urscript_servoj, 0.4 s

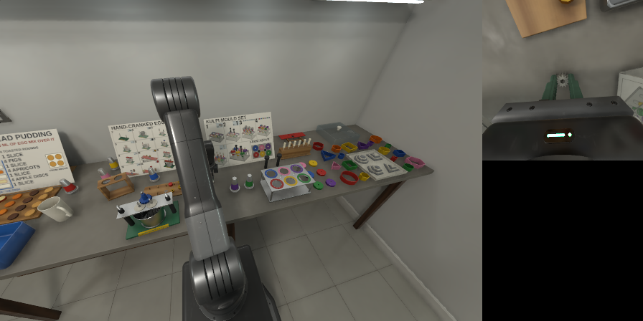R joints -5 47 91 0 41 -76, 547 -25 15, 0 0 -100, 99 -17 0, 22. Torso joints 474. Base. Camera -86 -23 685, 74 -20 -65, -27 -96 0
servoj([-0.0798, 0.8261, 1.5937, 0.0066, 0.7229, -1.3233])
rq_move(204)
set_torso([0.474])
set_base([0.000, 0.000, 0.0000])

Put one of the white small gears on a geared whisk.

servoj([-0.0777, 0.8041, 1.5898, 0.0065, 0.7486, -1.3251])
rq_move(255)
set_base([0.000, 0.000, -0.0001])
